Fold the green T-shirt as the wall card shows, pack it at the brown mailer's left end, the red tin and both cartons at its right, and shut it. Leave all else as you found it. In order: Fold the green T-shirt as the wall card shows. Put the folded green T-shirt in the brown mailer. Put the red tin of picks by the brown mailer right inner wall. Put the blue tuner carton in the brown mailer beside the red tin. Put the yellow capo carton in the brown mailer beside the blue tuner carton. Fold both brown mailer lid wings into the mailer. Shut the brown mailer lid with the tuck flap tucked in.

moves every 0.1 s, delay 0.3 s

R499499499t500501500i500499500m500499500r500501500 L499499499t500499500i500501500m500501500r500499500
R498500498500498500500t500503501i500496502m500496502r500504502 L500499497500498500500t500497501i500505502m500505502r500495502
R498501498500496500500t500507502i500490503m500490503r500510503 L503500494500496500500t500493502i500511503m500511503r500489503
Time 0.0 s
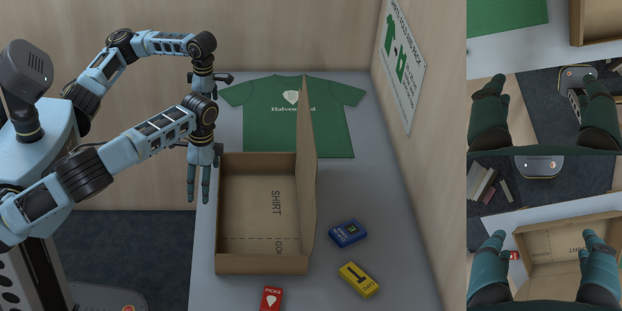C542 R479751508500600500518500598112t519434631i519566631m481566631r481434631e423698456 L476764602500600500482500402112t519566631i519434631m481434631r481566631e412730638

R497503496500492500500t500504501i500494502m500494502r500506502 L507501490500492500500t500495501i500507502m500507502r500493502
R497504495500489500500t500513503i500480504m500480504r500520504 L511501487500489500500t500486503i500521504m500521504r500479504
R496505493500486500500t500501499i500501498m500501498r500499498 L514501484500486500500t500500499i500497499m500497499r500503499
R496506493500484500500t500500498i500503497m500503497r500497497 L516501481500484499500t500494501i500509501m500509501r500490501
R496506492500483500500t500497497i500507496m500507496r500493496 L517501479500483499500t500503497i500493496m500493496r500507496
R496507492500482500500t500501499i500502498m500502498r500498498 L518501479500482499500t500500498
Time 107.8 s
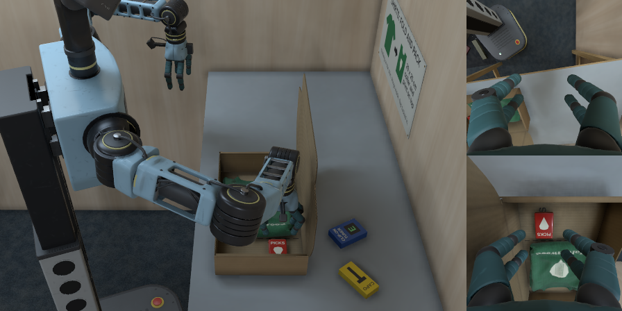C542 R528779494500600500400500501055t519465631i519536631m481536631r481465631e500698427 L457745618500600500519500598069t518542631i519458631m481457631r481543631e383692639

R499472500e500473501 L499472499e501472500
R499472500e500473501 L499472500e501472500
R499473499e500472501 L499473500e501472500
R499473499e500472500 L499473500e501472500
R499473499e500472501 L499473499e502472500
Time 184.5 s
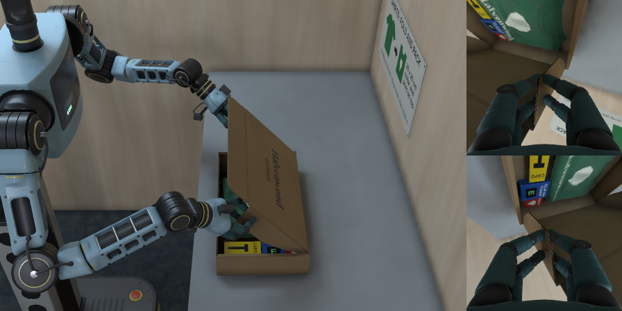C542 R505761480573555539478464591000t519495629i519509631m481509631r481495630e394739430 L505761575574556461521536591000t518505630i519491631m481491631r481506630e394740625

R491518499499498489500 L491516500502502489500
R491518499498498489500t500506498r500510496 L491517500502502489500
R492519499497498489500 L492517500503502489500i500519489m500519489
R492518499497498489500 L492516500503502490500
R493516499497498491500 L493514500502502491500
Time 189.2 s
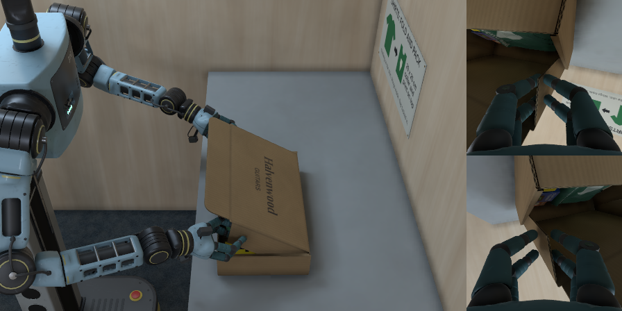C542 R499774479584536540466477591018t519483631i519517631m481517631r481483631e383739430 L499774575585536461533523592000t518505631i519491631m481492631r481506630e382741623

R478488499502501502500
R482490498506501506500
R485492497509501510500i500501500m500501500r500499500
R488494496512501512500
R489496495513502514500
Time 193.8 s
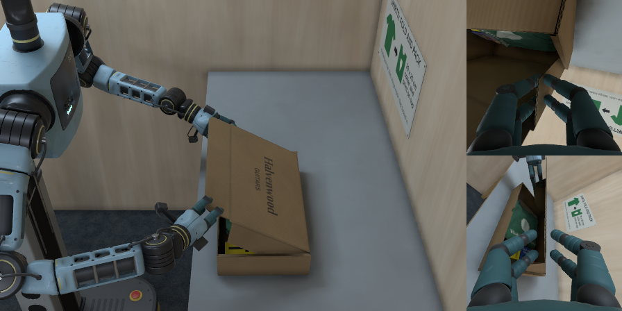C542 R485753482546530583552414502019t519482631i519517631m481517631r481482631e385728418 L499774575585536461533523592000t518505631i519491631m481492631r481506630e382741623

Rt500501500i500499500m500499500r500501500
Rt500503499i500495498m500494498r500506498
Rt500498501i500501501m500502501r500498501
Rt500503500i500495499m500495499r500505499
Rt500497501i500505502m500505502r500495502
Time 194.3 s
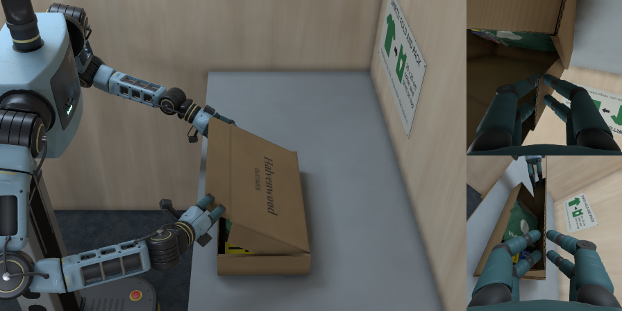C542 R486754486546530583552414502007t519488629i519510629m481511629r481489629e388729419 L499774575585536461533523592000t518505631i519491631m481492631r481506630e382741623

Rt500502501i500499502m500500502r500500502
Rt500502501i500504502m500504502r500500502
hold
Rt500504500r500504500
Rt500504500r500504500
Rt500504500m500501500r500504500
Rt500504500r500504500
Rt500502499i500494498m500495498r500504498
Rt500505497i500487495m500488496r500510495
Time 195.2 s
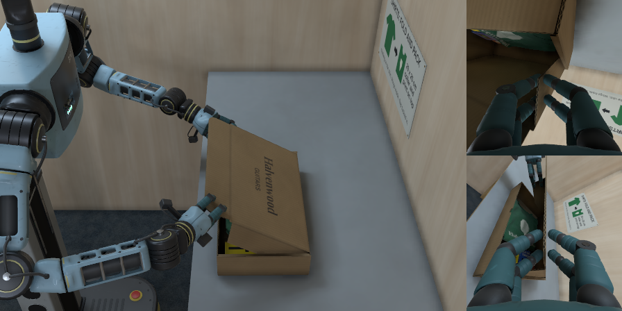C542 R487754485546530583552415502006t519491631i519514631m481513631r481492631e388729419 L499774575585536461533523592000t518505631i519491631m481492631r481506630e382741623

Rt500509495i500481491m500481492r500516491
Rt500510495i500482492r500516491
Rt500509495i500484492r500516491
Rm500486493
hold
hold
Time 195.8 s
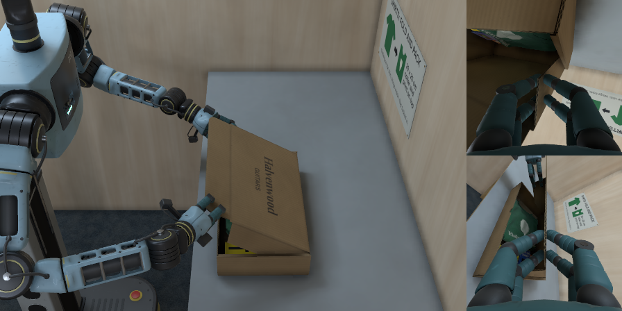C542 R487754486546530583552415502000t519495629i519509630m481509630r481495630e388729419 L499774575584536461533523592000t518505631i519491631m481491631r481506630e382741623

L499499500t500497499i500511495m500510495r500496499
Lt500501500i500501500m500501500r500501500
L499499501t500502500i500498500m500498500r500502500
Lt500504500i500496500m500496500r500504500
Lt500508500i500495499m500495499r500507500
Lt500508500m500495499r500507501
Lt500507501i500499500m500498500r500504501
Lt500505501r500502501
Lt500504501i500498500m500498500r500504501
L499500501t500502500
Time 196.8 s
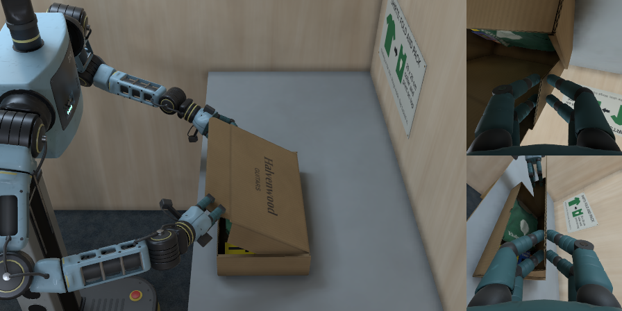C542 R487754485546530583552415502000t519495629i519509630m481509630r481495630e388729419 L499774575584536460533523592012t518514631i519485631m481485631r481513630e382740624

Lr500503500
Lt500499500
L499499501t500499500
hold
hold
hold
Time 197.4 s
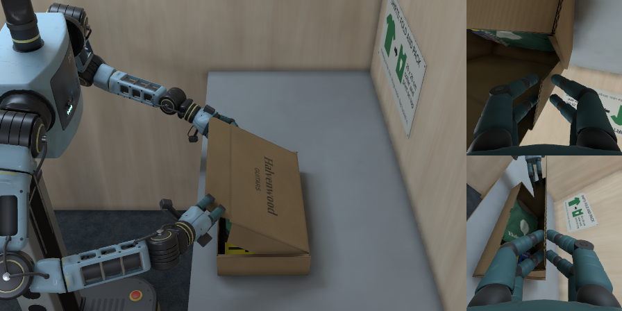C542 R487754485546530583552415502000t519495629i519509630m481509630r481495630e388729419 L499774576585536460533523592018t518517631i519483631m481483631r481517631e382740624

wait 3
L498500501
Rt500508496
hold
hold
L494496500i500499500
L488492499t500501500m500499500r500501500
L480488499e478500494
L476486499i500499500r500502500e474500492
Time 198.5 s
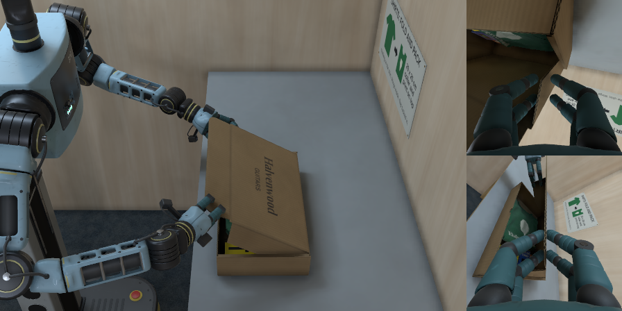C542 R487754485546530583552415502000t519495629i519509630m481509630r481495630e388729419 L498774576585536460533523591018t518517631i519483631m481483631r481517631e381740624

L475488501502502501500t500501500i500499500m500499500r500501500
L477491504505504501500t500502500i500498500m500498500r500502500
L480495513509508503500
L482498522511510504500t500502500i500498500m500498500r500502500
L485498528513512505500
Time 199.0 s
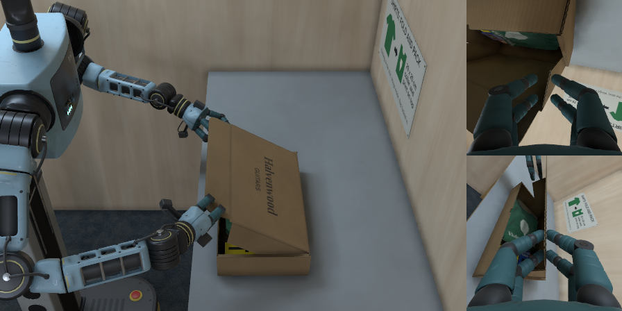C542 R487754485546530583552414502000t519495629i519509630m481509630r481495630e388729419 L491769576584537460534522591020t518518631i519482631m481482631r481518631e373740623

L486498528513513505500t500502500i500497500m500498500r500502500
L487497521512514505500i500498500r500502500
Rt500507497m500485492 L488495512510515505500t500503500i500497500m500497500r500503500e530440543
L489487501507516506500
L489479494505517507500t500503500i500497500m500497500r500503500
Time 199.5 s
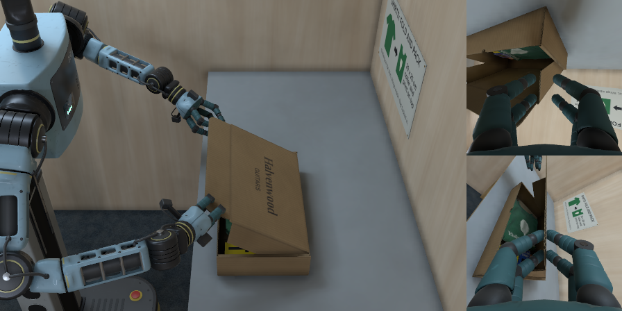C542 R487754485546530583552415502000t519495629i519509630m481509630r481495630e388729419 L484768585575549455547509588026t518521631i519479631m481479631r481521631e374725639

L489470489504517508500
L489465486504517508500t500503500i500497500m500497500r500503500
L489460483504518508500
L489457479504518507500t500503500i500497500m500497500r500503500
L490457477503519507500
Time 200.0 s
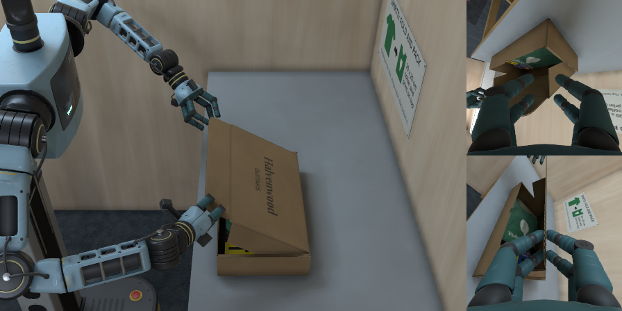C542 R487754485546530583552415502000t519495630i519509630m481509629r481495630e388729418 L479762585558560444565507575033t518524631i519476631m481476631r481524631e389699654

L491460477503519507500t500502500i500497500m500497500r500503500
L494468478503518508500
L495476478504518507500t500502500i500497500m500497500r500503500
L498485478507516505500r500502500
L500492479511514503500t500502500m500498500r500502500
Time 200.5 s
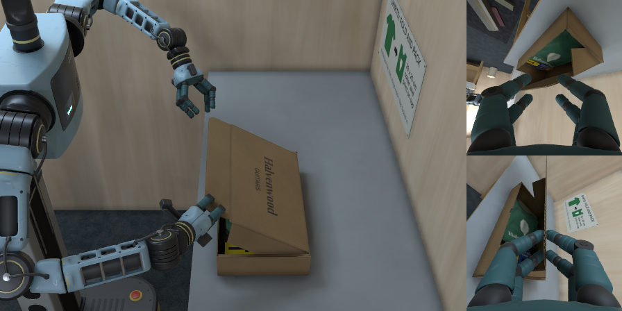C542 R487754485546530583552415502000t518495630i519509630m481509629r481495630e388729418 L475744576533569436583511555040t518528631i519472631m481472631r481528631e394696654

L502496481514511501500
L504498482516510499500t500502500i500498500m500498500r500502500
L506498481517510498500
L508499481517510498500t500502500i500498500m500498500r500502500
L510499481517509499500
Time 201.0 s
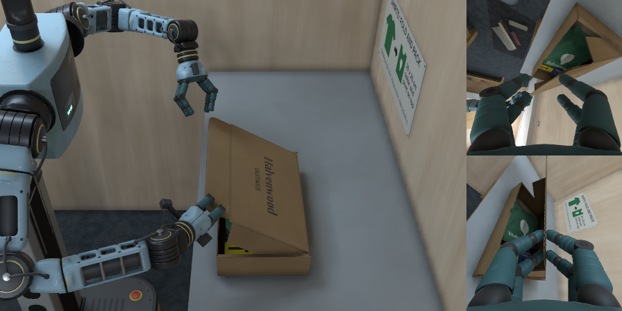C542 R487754485546530583552415502000t519495630i519509630m481509629r481495630e388729418 L474740567518580443591508540044t518530631i519470631m481470631r481530631e407711647

L511499482517509499500t500502500i500498500m500498500r500502500
L513499482517509498500
L515499482517509498500t500502500i500497500m500498500r500502500
L517500482517509498500i500498500m500498500r500502500
L518500482517509498500t500502500i500498500m500497500r500502500
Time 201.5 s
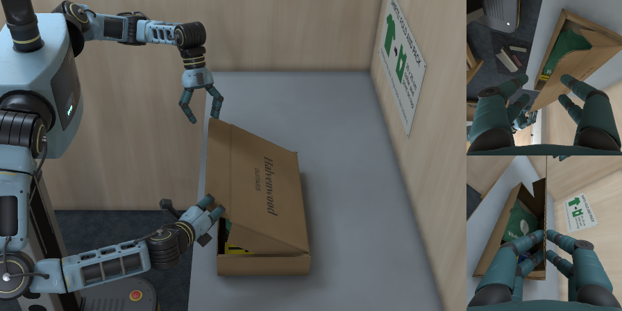C542 R487754485546530583552415502000t519495630i519509630m481509629r481495630e388729418 L478741561513591460596499528048t518532631i519468631m481468631r481532631e421716638

L519500482517510498500m500498500r500502500
L520500482517509498500t500502500i500498500m500498500r500502500
L521501483516509498500e530483467
L520501485515508498500r500502500e527479471
L518501488512507498500m500499500e521480477
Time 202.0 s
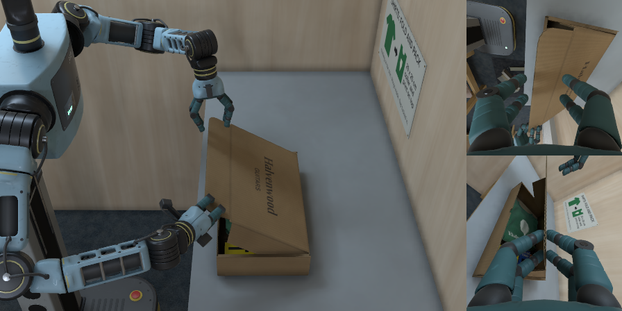C542 R487754485546530583552415502000t519495630i519509630m481509629r481495630e388729418 L487741553511598484599490512053t518535631i519466631m481465631r481534631e440713621

L514501491509505499500r500501500
L508500495505503499500
hold
hold
L499499500
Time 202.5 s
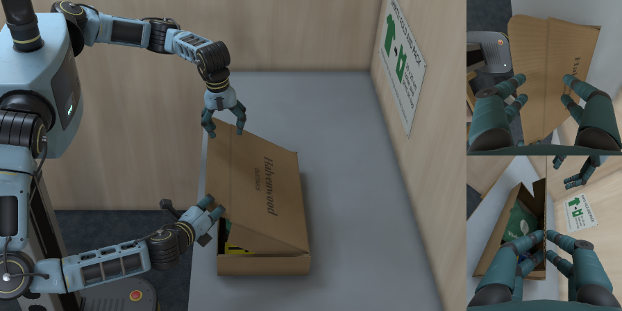C542 R487754485546530583552415502000t519495630i519509630m481509629r481495630e388729418 L494742548512599499599488501055t518536631i519465631m481464631r481536631e448707611

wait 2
R498500500500500497500t500510495i500481490m500480489r500520488 L501500500500500501500t500501500i500499500m500499500r500501500
R498502500499500493500t500511494i500480488m500479488r500521487 L503500500500500502500e503494498
R497504500498499488500i500479489 L503501501e504491499
R496506500496498485500 L501502501i500499500e503491501
R495507501495498483500 L500504501
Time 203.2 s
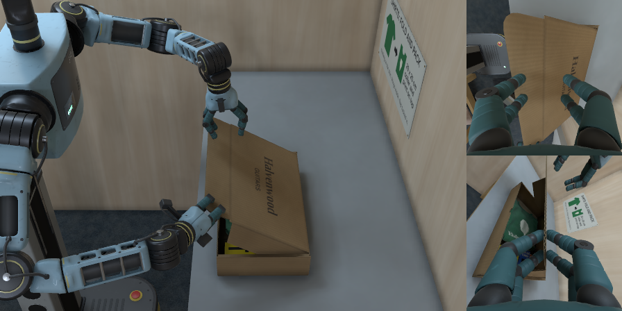C542 R486754485547530583551414502000t519495630i519509630m481509629r481495630e387730419 L495742547512599500599488500055t518536631i519464631m481464631r481536631e449706610

R496508501495498482500 L499505501
R496509501495499481500 L500506501
R497508501495499481500 L499506501
R498509501494500481500t500509495i500477487m500482489 L500507501
R499508501494500481500 L500508501
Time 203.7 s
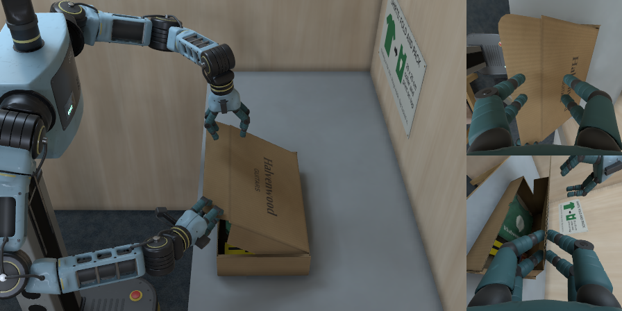C542 R485757485550524583533406507000t519496629i519509630m481507629r481494630e383733423 L496743547511599500599489500057t518536631i519464631m481464631r481537631e449704611

R499509501494500480500t500508496m500484490r500525485e493515522 L500509501
R499508501494500480500m500486491e493515523 L500509501
R500508502494501480500m500487492 L500509501
R500507502494501480500 L500510501
R501508502494502480500t500507497m500488493r500528484 L500511501
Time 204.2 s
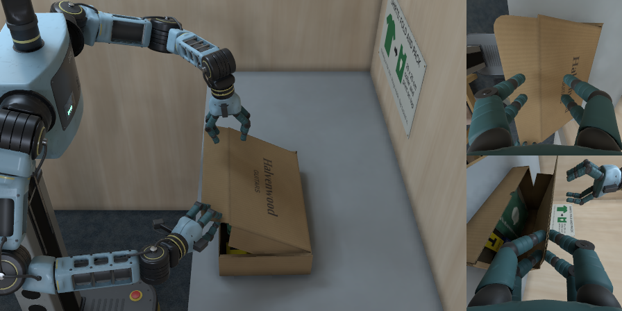C542 R485761485555515582505401515000t519497628i519511630m481504628r481490631e379740433 L496747547511599500599489500057t518536631i519464631m481464631r481537631e449706611

R501508502493502480500m500489494 L500512501
R502508501493503480500 L500512501
R503508501494503480500m500490494r500529483 L500512501
R504508501494504480500 L500513501
R504507501494504480500m500491495 L500513500
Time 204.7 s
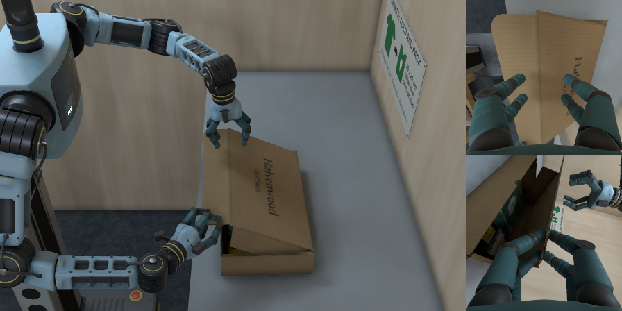C542 R485764485559507580482404521000t519497629i519511630m481503627r481489632e378744440 L496751547511599500599489500057t518536631i519464631m481464631r481537631e448707611

R504507501495505480500r500530482 L500514500
R503506501495504480500i500475486 L500514500
R503505501496504483500m500492496 L500512501
R503503501496503486500 L500509501
R502501501497503491500 L500505501
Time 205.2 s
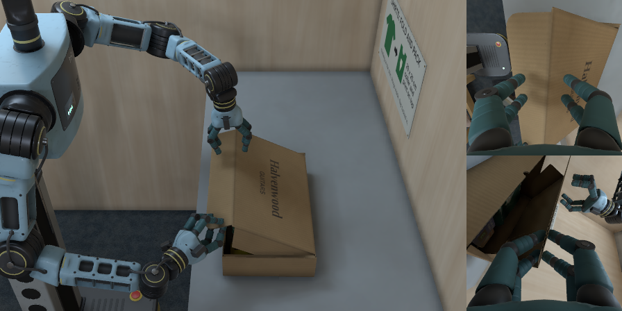C542 R488767485563495577457415530000t519497629i519511630m481502627r481489632e380748450 L497757547511599500599489500057t518536631i519464631m481464631r481537631e447710610

Rm500493496r500530481
hold
Rr500531481
Rm500493497
hold
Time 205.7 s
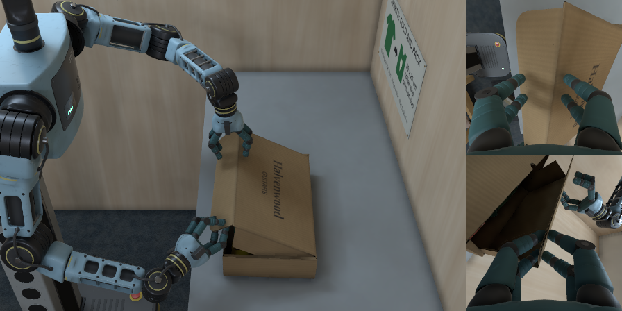C542 R489768486564489576447422533000t519496629i519511630m481502627r481489632e381749453 L498760548511599500599489500057t518536631i519464631m481464631r481537631e447710610

Rm500494497 L500500499t500502500i500498500m500498500r500501500
Rr500531480 L502500496500500501500
L504500493500500502500t500503500i500497500m500496500r500503500
L507501489500501503500m500497500r500503500
Rm500494497 L508501486500501504500t500504500i500495500m500495500r500505500
L509502484500502505500
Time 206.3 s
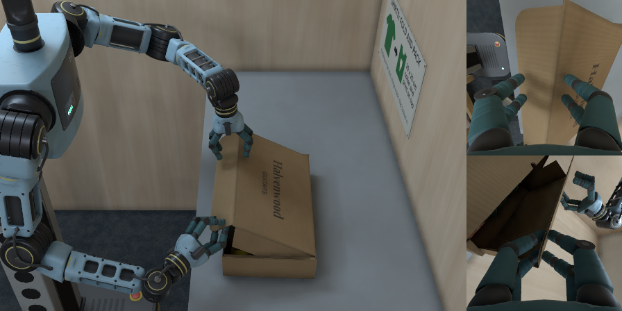C542 R489768486565489576447422534000t519496629i519511630m481502627r481489632e381749453 L498760546510600500600490500060t518538631i519462631m481462631r481537631e448710608

L508502483500502505500t500505500i500494500m500495500r500506500
L507502482500502505500
Rm500495498r500532479 L506503481500502504500t500505500i500495500m500495500r500506500
L505503481500501504500m500496500
L503503481500501504500t500505500i500495500m500495500r500505500
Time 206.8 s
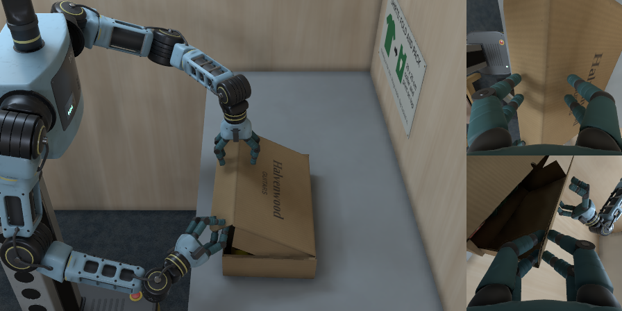C542 R489768486565489576447422534000t519496629i519511630m481502627r481489632e381749453 L502761540503600500600497498070t518543631i519457631m481457631r481543631e450709600

L502503481500501504500
L500504480t500504500i500496500m500496500r500503500
L499504478r500502500
Rm500495498 L498505481
L498505487500500500500
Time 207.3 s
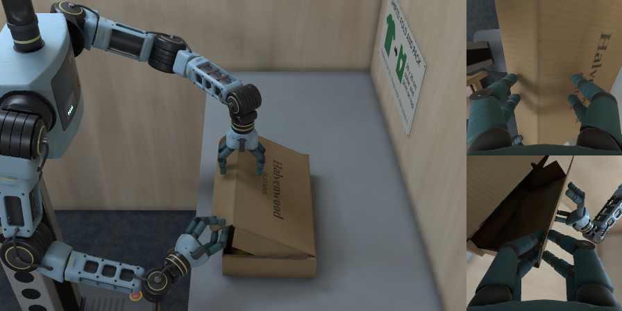C542 R489768486565489576447422534000t519496629i519511630m481503628r481489632e381749453 L504763531496600500600504496083t518550631i519451631m481451631r481549631e453707586

Rm500496498 L498505494
L498505499500500501500
hold
R499499501 L498502501
Rm500496499 Li500501500m500501500r500499500
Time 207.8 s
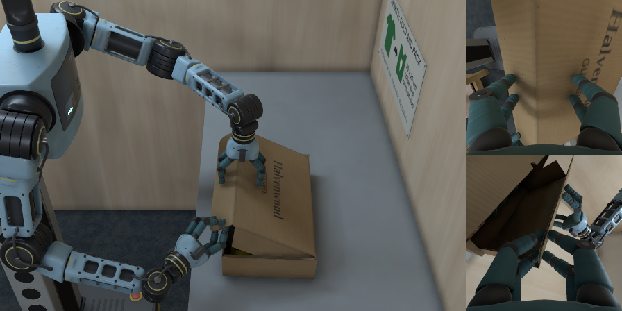C542 R489768485565489576447422534000t519496629i519511630m481503628r481490631e381749454 L503766526495600501600505496085t518551631i519449631m481449631r481550631e452707580

Lt500496500i500507500m500507500r500493500
Lt500494501i500509501m500509501r500490501
Li500509501m500509501
Lt500494500i500509500m500509500r500491500
Li500508500r500491500
R499499501499500498500 L498502501m500509500
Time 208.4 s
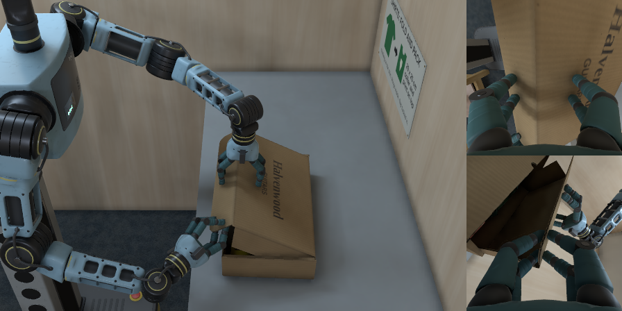C542 R489769485565489575447422534000t519496629i519510630m481503628r481490631e381749454 L503766526495600501600505496082t518550632i519451631m481451631r481548631e452707580

R500500501499500497500 L498503502499501499500
R501501501499500495500 L498504502499501497500t500498501i500505501m500506501r500495501
R501502501498501494500 L498504502499501496500t500499500i500502500m500502500r500499500
R502502501498501493500 L499505501500500495500t500501500i500499500m500499500r500501500
R502502501498500493500 L499505501500500495500m500501500
R503503501499500493500 L499505501500500495500t500497500i500506500m500507500r500494500
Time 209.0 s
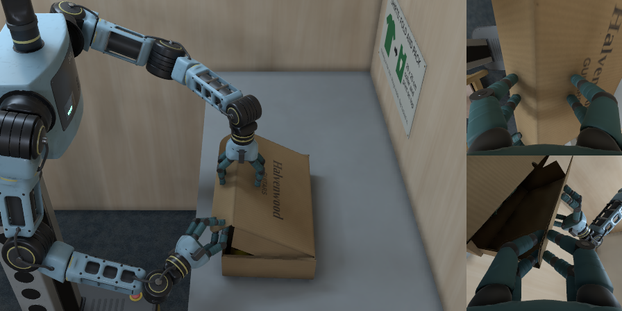C542 R489769485564486576444424534000t519496630i519510630m481503628r481490631e383750454 L503766526497600500600503495079t518548631i519453631m481453631r481547631e452708582

R503502501499500494500 L499504502500500495500t500494500i500510500m500510500r500490500
R503502501499501494500 L499504502500500494500
R502502501498501493500 L500504502500500494500
R502502501498501493500 L500504502499500494500m500508501
R503502501499500493500 L501504502499500494500i500507501
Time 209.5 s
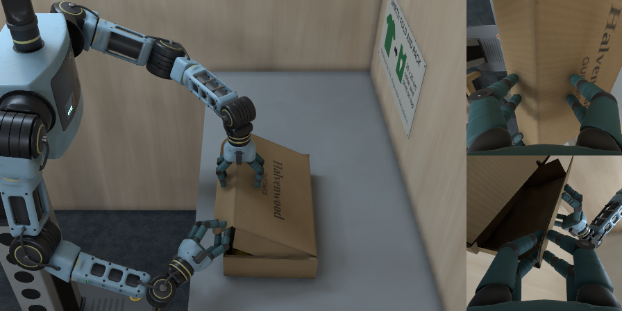C542 R490771485563482576439429534000t519496630i519510630m481503628r481490631e386750456 L503767525503600500600497495075t518546631i519454631m481454631r481545631e452709584

R503502501499500494500 L501505502500500494500t500499500i500506501m500506501r500496500
R503502501499500494500 L500505502500500494500i500502500m500503500r500499500
R503502501499501494500 L500505502500500495500i500501500m500501500r500501500
R503501501499501493500 L500504502500500495500r500499500
R502501501499501494500 L500504502500500495500t500499500r500501500
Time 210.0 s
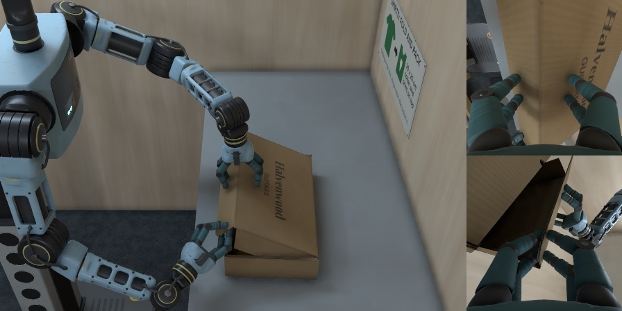C542 R492772485561477576433435534000t519496630i519510630m481504628r481490631e391751457 L504768525512599499599488495071t518544631i519457631m481457631r481542631e451710587

R502500501498500495500 L500503502500500495500
L500503502
hold
hold
hold
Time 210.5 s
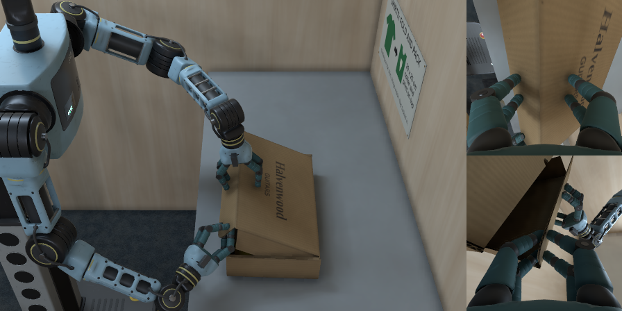C542 R493773485559474576429439534000t519496630i519510630m481504628r481490631e394750458 L504769526517599499598483495070t518543631i519457631m481457631r481543631e451711589

hold
hold
R499497502 Lm500500501
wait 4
Li500501501m500502500
hold
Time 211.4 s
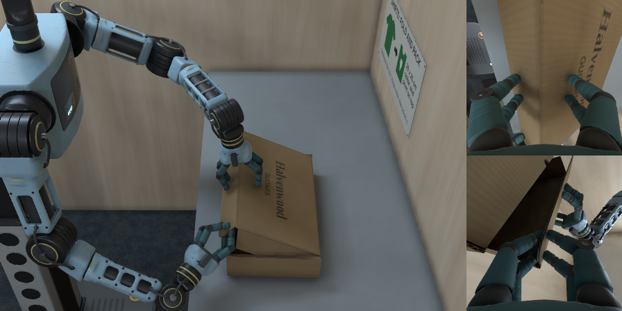C542 R493773485559474576428440535000t519495630i519509630m481504628r481490631e394750458 L504769526518598499598482495070t518543631i519457631m481456631r481543631e451711589

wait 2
L500502501t500502500i500499500m500500501r500501500
Rt499514492i501469479m501487493r500539468 L501502501500500500500t500504500i500497500m500498500r500504500
Rt499516491i501467477m501485492r500541466 L502503501500500501500i500496500m500497500
Ri501467477m501485492r500541465 L503503501500500502500t500505500i500494500m500495500r500505500
Ri501467477m501485492r500539467 L504503501500500503500i500494500m500495500r500504500
Ri501467477m501485492 L504503501500500504500t500504500i500494500m500494500r500505500
Ri501467477m501485492 L503503501500500505500t500503500i500495500m500495500
L503503501500500505500i500496500
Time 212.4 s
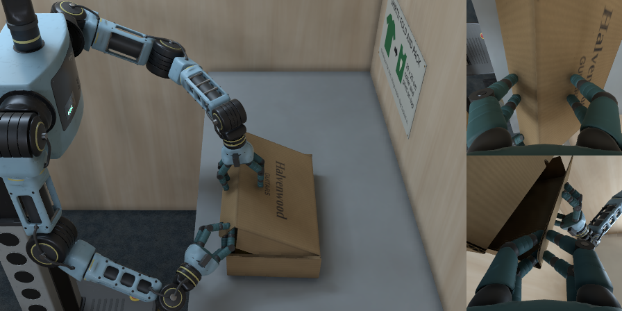C542 R493773486559474576428439535000t518496630i519509629m481503628r481491631e394750458 L505769526515599499599485495080t518548631i519452631m481452631r481547631e451711588

L502502501500499504500m500498501
L501502501500500504500t500499500i500501501m500502501r500498500
R500499501498501497500i501467477m501486493
R500499501497502496500 L500503502t500494500i500510501m500511501r500491501
R501500501496502494500 Li500511501m500512501r500490501
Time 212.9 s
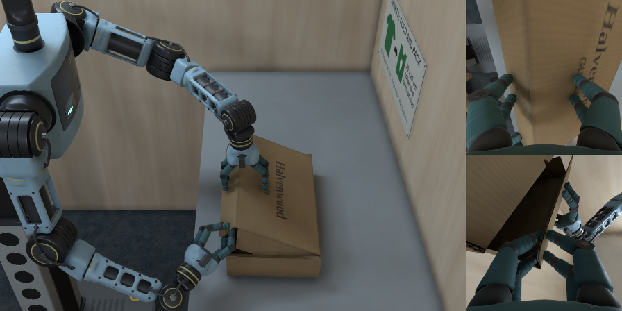C542 R493773485559474576428439535000t518496630i519509629m481503628r481491631e394750458 L507770525508600499600492495090t518551631i519445631m481445631r481551631e452709584

R501500501495503493500 L500504502t500494501
R501500501495503493500 L500504502501499499500
R501500501494503493500 Li500509501
R501500501494503493500i501467477m501487494r500540466 L499504502500499499500
R501500501494503492500 L499504502500500499500
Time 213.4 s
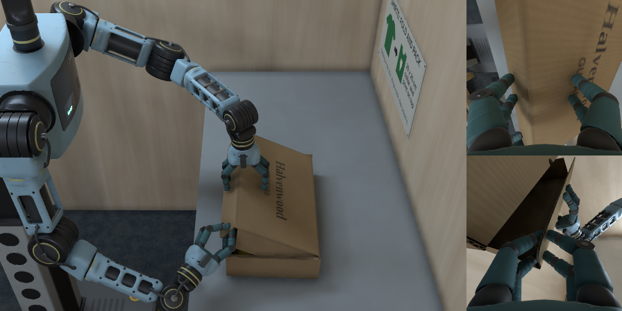C542 R493773485559473576426445538000t518496630i519509629m481503627r481491631e396750458 L507770525507600499600493495084t518549631i519448631m481448631r481548631e452709583

R501500501494503492500 L500504502
R501500501493503492500 L500504502500500499500
R502500501493502493500i501467477m501488495r500540465 L500504502
R502500501493502493500 L500504502500499499500
R502499501493502493500i501467477m501490496 L500504502
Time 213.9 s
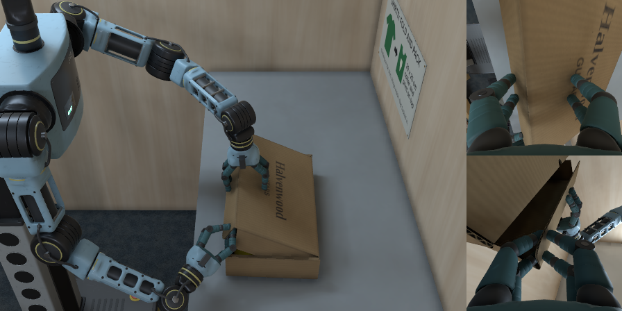C542 R494774485559472575423453544000t518496630i519509629m481503627r481491631e397750459 L507770525510599500599490495081t518547631i519450632m481450631r481547631e452709583

R501499501494502493500 L500504502500500500500
hold
R499499501496501496500
L499503502500500501500
hold
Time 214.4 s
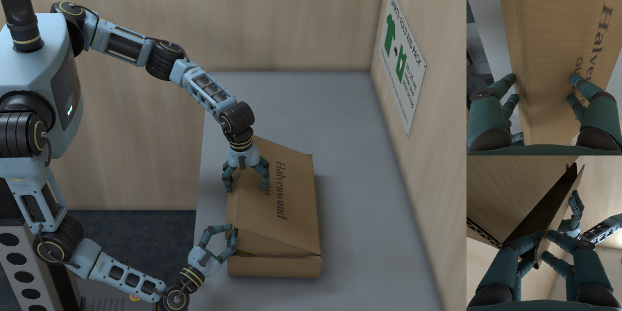C542 R495774485560473575421461548000t518496630i519510630m481502627r481489631e398750459 L508771525513599500599487495080t518547632i519451632m481450632r481546631e451710584

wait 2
L497503502500500501500t500499500i500503500m500503500r500497500
L496503502500500500500t500501500i500501500m500501500r500501500
L495504502500500498500t500502500i500498500m500498500r500502500
L495505502500500496500t500501500i500499500m500499500r500501500
L495506502500500494500t500502500i500497500m500497500r500502500
L495507501500500493500
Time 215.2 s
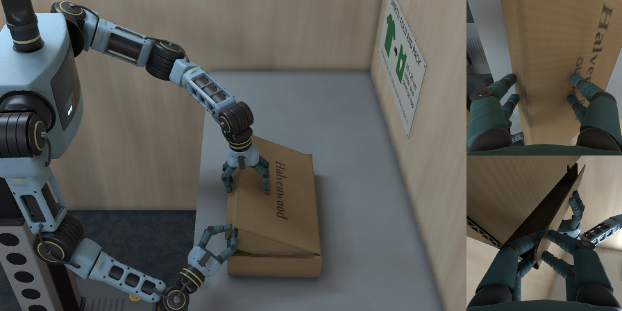C542 R495775485560473575421462549000t518496630i519510630m481501627r481489631e398750459 L508771525514599499599486495080t518547631i519451632m481451631r481547631e451710585

L496506501499500494500
L497505501499500495500r500498501
Lt500495500i500506500m500507500r500490501
L498504501500500499500t500493501i500509501m500510501r500488501
hold
